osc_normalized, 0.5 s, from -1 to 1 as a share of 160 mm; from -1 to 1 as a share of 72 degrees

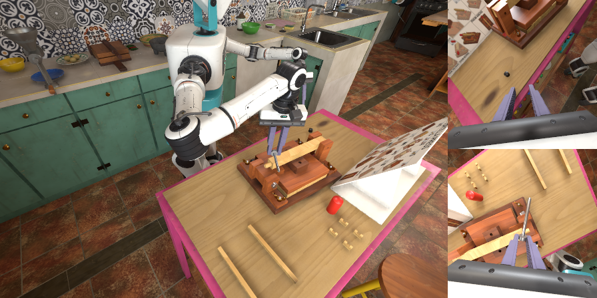R 339 -390 194, 1 0 -100, -100 -1 -1, 21. L 529 66 94, 8 -55 -83, -98 9 -15, 37. Base. Camera 200 -920 678, -4 73 -68, 100 7 1

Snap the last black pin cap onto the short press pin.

[0.000, 0.000, 0.000, 0.000, 0.000, 0.000, 1.00, 0.323, -0.546, -0.134, -0.146, 0.101, 0.158, 0.43, 0.000, 0.000, 0.000]
